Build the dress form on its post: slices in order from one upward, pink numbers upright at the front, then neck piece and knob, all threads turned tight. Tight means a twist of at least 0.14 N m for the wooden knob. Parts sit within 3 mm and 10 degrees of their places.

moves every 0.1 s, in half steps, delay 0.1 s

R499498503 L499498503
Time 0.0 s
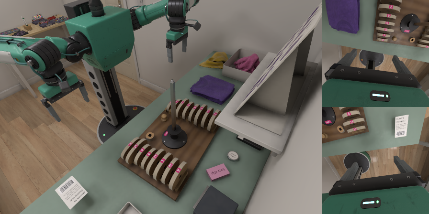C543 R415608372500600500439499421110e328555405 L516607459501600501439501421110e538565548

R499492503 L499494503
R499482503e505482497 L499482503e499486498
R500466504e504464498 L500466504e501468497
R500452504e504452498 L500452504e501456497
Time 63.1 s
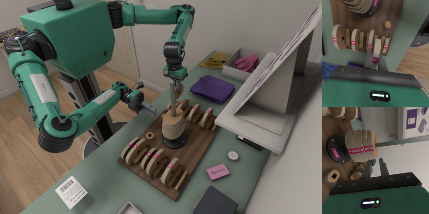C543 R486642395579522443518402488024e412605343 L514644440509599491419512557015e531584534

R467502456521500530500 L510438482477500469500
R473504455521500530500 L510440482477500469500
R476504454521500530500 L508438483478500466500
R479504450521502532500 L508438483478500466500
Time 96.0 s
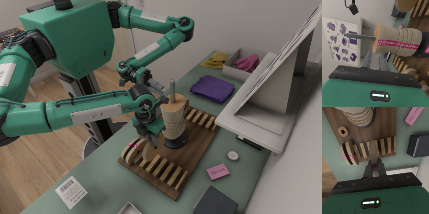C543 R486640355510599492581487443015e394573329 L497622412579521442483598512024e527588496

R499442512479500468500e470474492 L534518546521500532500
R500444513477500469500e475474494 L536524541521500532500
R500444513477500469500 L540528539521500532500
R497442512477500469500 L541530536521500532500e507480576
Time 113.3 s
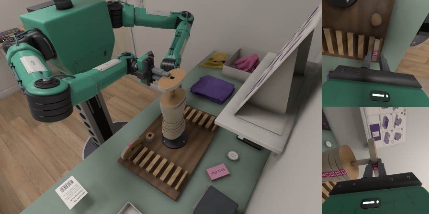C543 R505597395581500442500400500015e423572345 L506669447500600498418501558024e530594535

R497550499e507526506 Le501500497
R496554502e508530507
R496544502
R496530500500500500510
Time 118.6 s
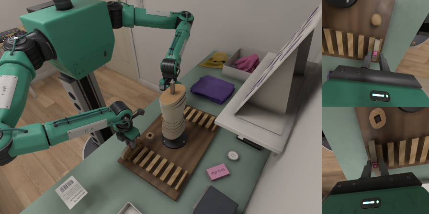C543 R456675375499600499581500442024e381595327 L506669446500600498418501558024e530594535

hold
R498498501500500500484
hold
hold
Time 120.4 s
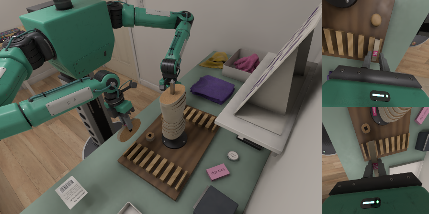C543 R461638374521597484579474444015e378578324 L505669446500600498418501558024e530594535

R525438493477500469500
R523438494477500469500e502478499
R523436494479500468500
R523436494478500466500
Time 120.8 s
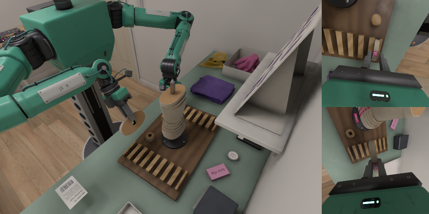C543 R467625372542585469569447451015e378573324 L505669446500600498418501558024e530594535

R523436494476500467500
R522434496476500467500
R522432496476500467500
R522432494476500467500
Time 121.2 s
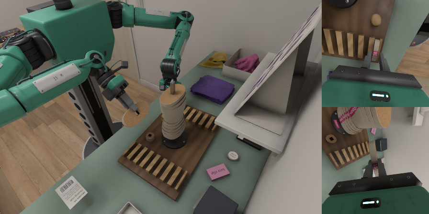C543 R473609370563563454552423463015e379570325 L505669446500600498418501558024e530594535

R522434496477500469500e512490501
R524434500476500467500e520488506
R529436506478500466500e527492505
R536438516478500466500e542494509
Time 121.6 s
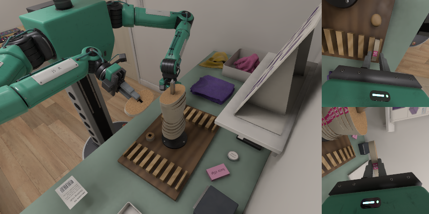C543 R477597370573542446534409476015e381569325 L505669446500600498418501558024e530594535

R545444530477500469500
R558462548479500474500
R567476564484500479500
R569492574487500482500e614510551
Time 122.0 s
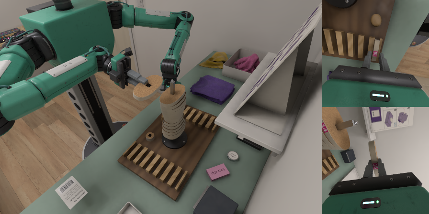C543 R487586375580516442513401491015e395568329 L505669446500600498418501558024e530594535

R567500573491500484500e604508553
R556508564493498490500
R540518550495498494500
R523524531496500495500
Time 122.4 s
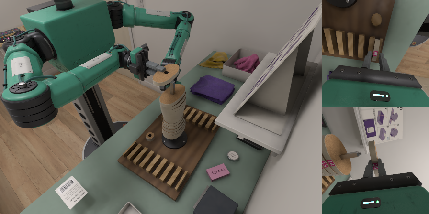C543 R502586390581503441502400499015e417570340 L506669447500600498418501558024e530594535

R509522514
R499514503
hold
hold
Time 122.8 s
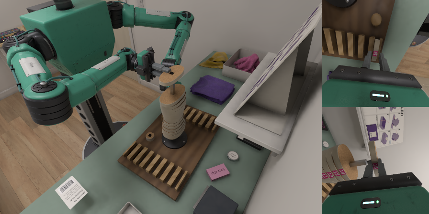C543 R505591394581500441500400501015e422574344 L506669446500600498418501558024e530594535

R498496501
hold
hold
R498508501 L498512501
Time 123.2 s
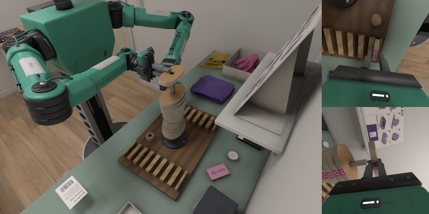C543 R505591394581500441500400501015e422574344 L506669447500600498418501558024e530594535

R498520501502498499500 L499526503
R498528501 L497534503
R498534501e504514505 L498530501
R498542501 L498518501
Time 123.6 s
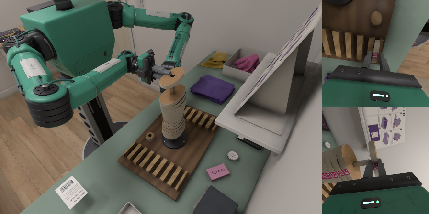C543 R506594394581500442500400500015e422576344 L506674447500600498418501558024e529596535

R498548501
R496542500
R496532500 L497498499
R497518499
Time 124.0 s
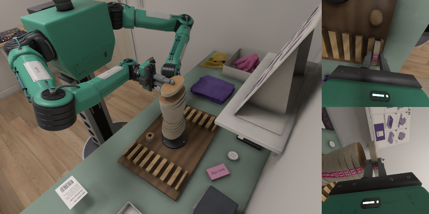C543 R506604394582500442500400500015e423581345 L506676447500600498418501558024e529598535

R498504501
hold
R496498502500500500510 L498498501500500500484
R497498499500500500506
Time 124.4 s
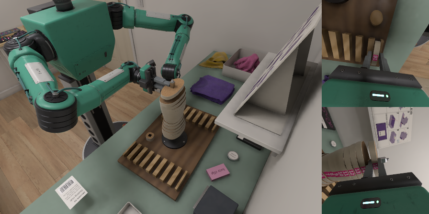C543 R506606394582500442500400500015e423583345 L506676447500600498418501558024e529598535

hold
hold
hold
R496498502
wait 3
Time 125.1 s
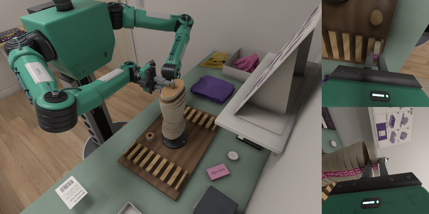C543 R506606395582500442500400500021e423583345 L506676447500600498418501558015e529598535

hold
hold
R496498500
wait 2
R497498499
hold
R494498501 L497496499
R483498510 L497482499
R469498519 L497460499
R447498520504500505500 L498430501
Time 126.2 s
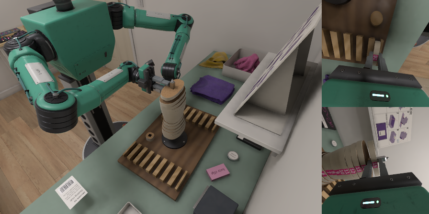C543 R503606396582500442500400500021e423583345 L506674447499600498418501558015e529598535

R432496514508500512500e483502488 L498402501499500498500
R427498494515500522500e463494473 L500388496497500493500
R432500476520500528500e444492460 L504388489491500486500
R437508463523502531500e430498453 L510404482485500478500
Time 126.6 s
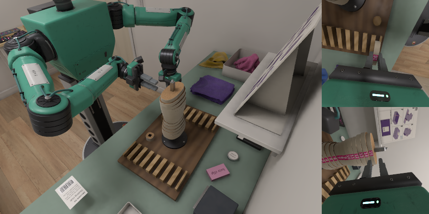C543 R490606397581514443512401492021e419583343 L506654446503600495418505558015e531589537

R442514461523502531500e426498455 L514416478480500472500
R451524461523500531500e423496458 L514432478479500468500
R459530459523500531500 L516434477476500467500
R465534457521500532500 L516436477477500469500
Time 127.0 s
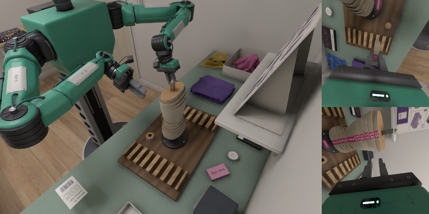C543 R479611388574542447534409475021e404583333 L509637442524595482422530555015e531581538

R465538457522500534500 L516436477477500469500
R465540457522500534500 L516434477476500467500
R466540459521500532500 L515434480478500466500
R468538460523500531500 L513434481478500466500e500476491
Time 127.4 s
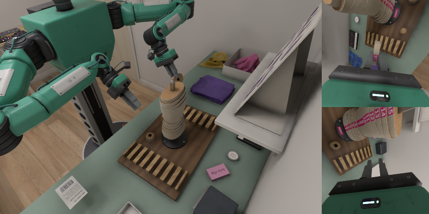C543 R472619379561566456554425462021e389582327 L513623437544583466432556548015e531577538

R470538463524500533500 L512434479476500467500
R472536467522500534500 L513432481476500467500
R473534475521500532500 L513432481477500469500
R476532480521500532500 L513432481477500469500
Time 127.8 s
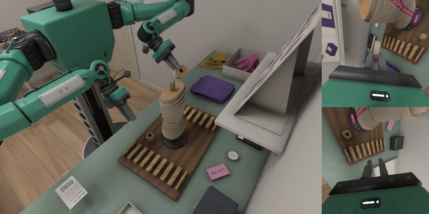C543 R466627371542585469570448451021e377582324 L516609433562563454448578536015e531573537

R480530485523500531500 L511432482479500468500
R482528490523500531500 L510432478478500466500
R484528494521502532500e512500501 L504434472476500467500e500486471
R486526498521500532500e519500502 L497438460476500467500
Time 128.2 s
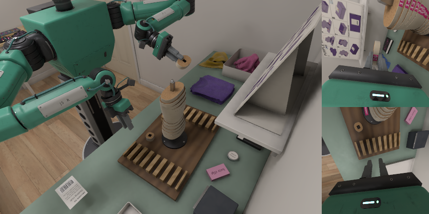C543 R462634368521597485579474444021e374582324 L518595428574539445469592522015e532570534

R487522501521500530500 L487446449479500468500
R490516502515500524500 L474460428481500473500
R495510503509500516500 L461478415484500479500
R496502502505500506500 L453492412488500484500e485508381
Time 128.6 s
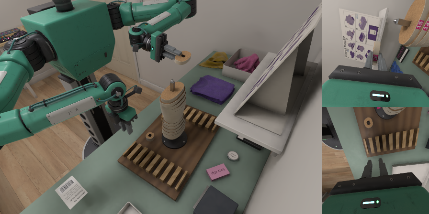C543 R460639368501600498582498442021e377583325 L515585415580514442489599508015e532569520

L453498416491500486500e476506386
L456508428492500488500e475514403
L466520445494500492500e477522427
L480524467496502495500e484518457
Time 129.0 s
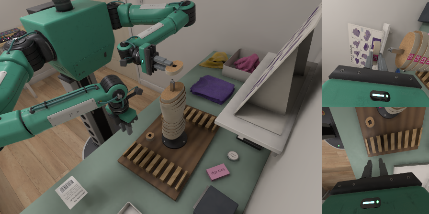C543 R460639368500600500582500442021e378583325 L506587398581502441498600501015e527571496

L492520488
L498512501
hold
hold
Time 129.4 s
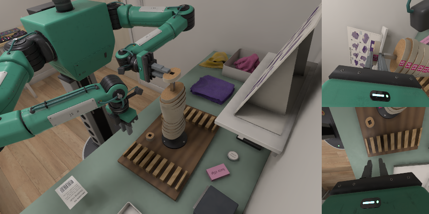C543 R460639368500600499582500442021e378583325 L504590394581500441500600500015e526574490

R498500501
hold
hold
R500498504 L501498506
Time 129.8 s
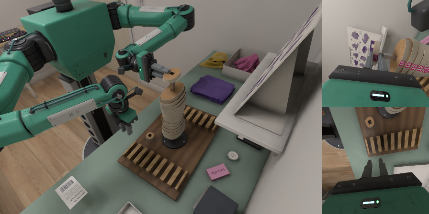C543 R460639368500600499582500442021e378583325 L504590394581501441499600500015e526574490

R502498504
hold
hold
hold
L500508504
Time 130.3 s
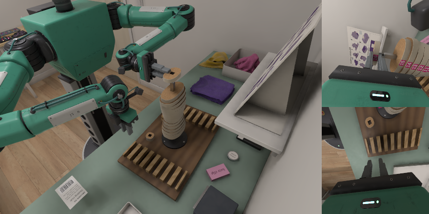C543 R460639368500600499582500442021e378583325 L505590394581501441499600500015e526574490

L501516506499498498500
L501524506
L499526503
L497530503
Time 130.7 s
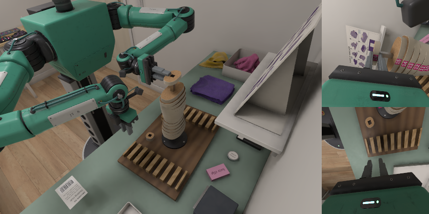C543 R460639368500600499582500442021e378583325 L505594395581500442500600500015e526576490

L497532503
L500532504
R500498504 L500524504500500500510e499508498
L500514504500500500506e500504500
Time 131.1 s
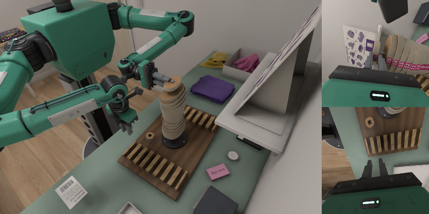C543 R460639368500600499582500442021e378583325 L505601395581500441500600500015e525580489

hold
hold
hold
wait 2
R505508511504498498505 L486496513
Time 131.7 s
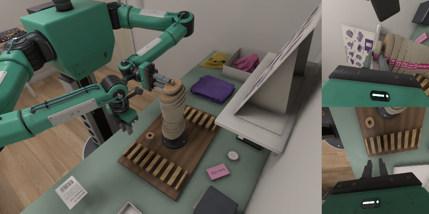C543 R460639368500600499582500442021e378583325 L505602395581500441500600500021e525581489

R515520522509494496516 L472496526501500502500
R527538538516488491500 L466498546506500508500
R538554553523484487513 L469498563511500515500e509498524
R544564561526480486500 L483500574517500523500e517494547
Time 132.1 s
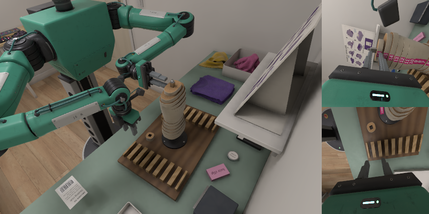C543 R463644372503600506584501446037e380587325 L500602399581503441498600502021e525581490

R543566560526482484506 L499502575520500528500e521496565
R537570556522484485500 L510510570521500532500e522500576
R530572550517488490500 L515518566523498531500
R522568538510492493500 L520528557523498531500
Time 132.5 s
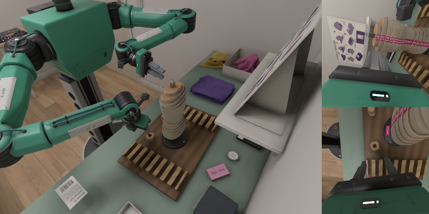C543 R472659384511596525591501458056e384598328 L499603414578527443478596516021e529580502

R514566531506496495500 L524536553521500532500
R508554523 L529542548521500532500
R505538515502500499503e513514509 L530544546521500532500
R502518508e510506507 L530546546522498534500
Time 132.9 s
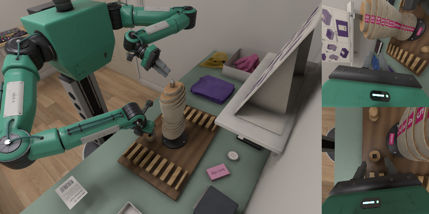C543 R476672390513594531592500462056e387607332 L504611425569553450457585531021e532583518

R499504503 L527546545521498532500
L526544543521500532500
L524542542521500532500
L519540537523500531500
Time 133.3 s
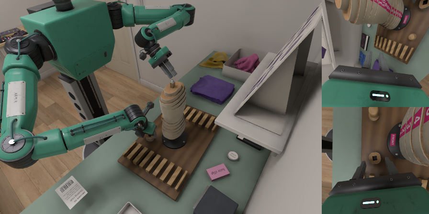C543 R476675391513594531592500462059e388608332 L510621435554574460439567542021e531584534

L513538534523500531500e496496530
L508534527521500532500
L506532523521500532500
L502530519523500531500
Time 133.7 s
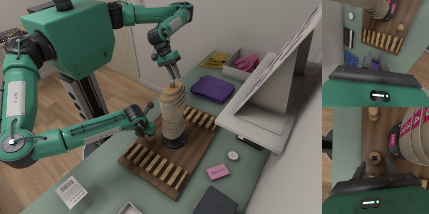C543 R476675391513594531592500462059e388608332 L514629442534590474426543551021e530583542

L499528518523500531500
L495526513523500531500
L494522511521502530500
L494514507515502522500
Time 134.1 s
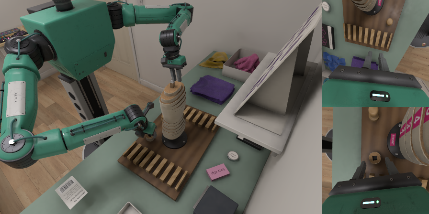C543 R476675391513594531592500462059e388608332 L515636445512599489419516556021e530585541

L495508504510500513500
L495504504505500506500
hold
hold
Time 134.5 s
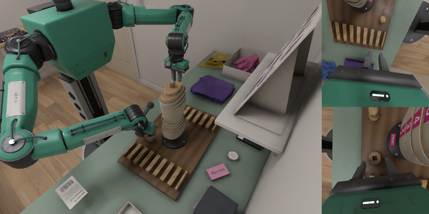C543 R476675391513594531592500462059e388608332 L514638446499600498418501558021e531586539

hold
hold
L497498499
L497498497
R497498499
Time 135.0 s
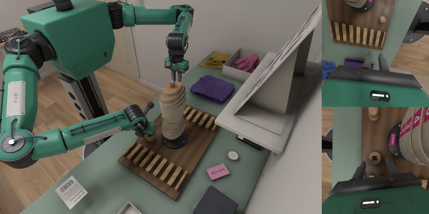C543 R476675391513594531592500462059e388608332 L514638446500600497418501558021e531586539

hold
hold
hold
R501510506
R502522510
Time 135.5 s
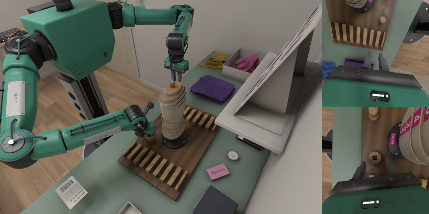C543 R476675391513594531592500462059e388608332 L514638446500600497418501558021e531586538

R502530514
R503532516
R502532514
R500524509
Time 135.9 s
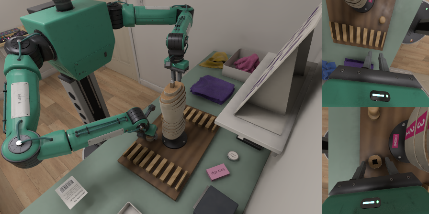C543 R477682394512594531592500462059e389611334 L514638446500600497418501558021e531586538

R500510504
R499502503
hold
R498498501500500500469
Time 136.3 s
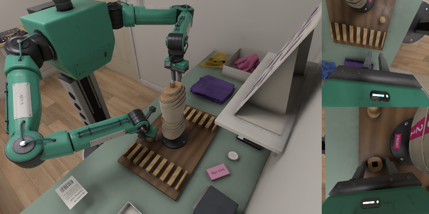C543 R477685395513594531592500462059e390613335 L514638446500600497418501558021e531586538

hold
hold
hold
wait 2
R495482503 L496502500500494500500
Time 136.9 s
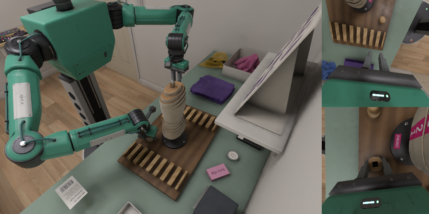C543 R477684395512594531592500462039e390613335 L514638446500600497418501558021e531586538

R490462502 L492504497500488500503
R478434501 L486506493500478500500
R467412500e478456477 L482510490502470499500
R470398501e483448477 L479512488502464499500e502506479
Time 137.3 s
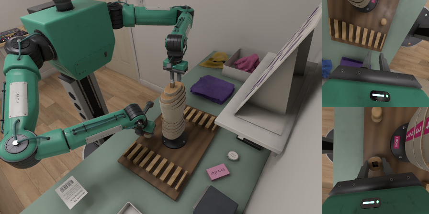C543 R474675395513594531592500461039e388610333 L512640445500600497412501548024e531587537

R480390500e492448482 L477514489500464500504e502506479
R496388500500502500500e503450488 L477514489500464500500
R509388500 L479514488500462500500
R515390500500502500500 L479512488498462501500
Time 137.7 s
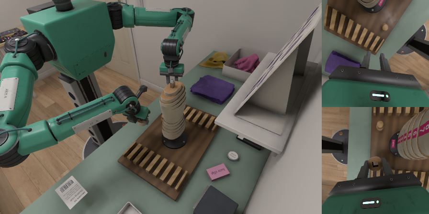C543 R472652395514594531592500460039e385599329 L508643442500600498403500523028e531589533

R515390500501504502500 L479514488498464501504
R513390500 L480514490500464500500
R515390500500502500500e528446503 L478512490500464500500
R515390500498502501500e525444502 L477512489500464500500
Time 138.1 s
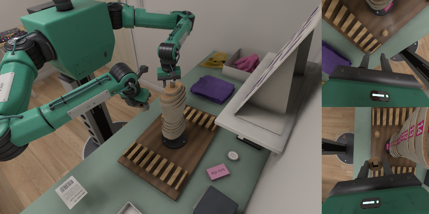C543 R475628394514594531591500459039e389589328 L504646439500600498400500495032e531592530

R515388500500504500500e527444505 L477514489500464500505
R515388500500504500500 L479514488500462500500
R517390499 L479514488500462500500
R524392500500504500500 L479514488500464500500
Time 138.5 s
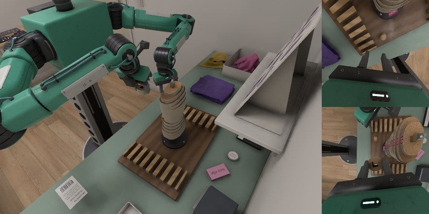C543 R479605394514594530590500456039e394577329 L499649436500600498405499468037e530595525

R533400500500506500500 L478514490500464500504
R555418499499510498500e549452526 L479514488498462501500
R572440498499512498500e556458531 L479514488498462501500e496512482
R584464496500514500500 L480516490501464502500
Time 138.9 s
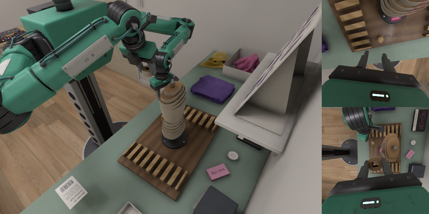C543 R488586393516594529587500451039e402566333 L495653433500600498417499444041e529599521

R585484498499514498500 L482518489500464500504
R574502499499514498500 L481522487500464500500
R557512500499510498500 L481524487500464500500
R532518498499506498500 L483532486500464500500
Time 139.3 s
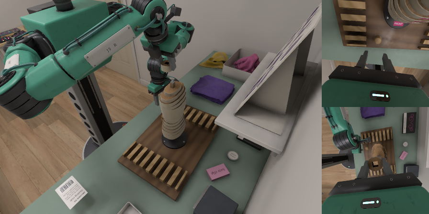C543 R505583393518594528582501443039e414562340 L491657430500600498435498424045e528602517

R513518499 L486540484500466500503
R500512500 L493552485500472500500
L502558486500480500500
L507552490498488501500
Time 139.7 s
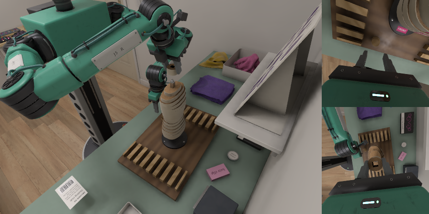C543 R508586393519594527581500442039e417563342 L490667427500600498455498411048e526609514

L506538495e495512498
L504518500499500498500
hold
L498498501
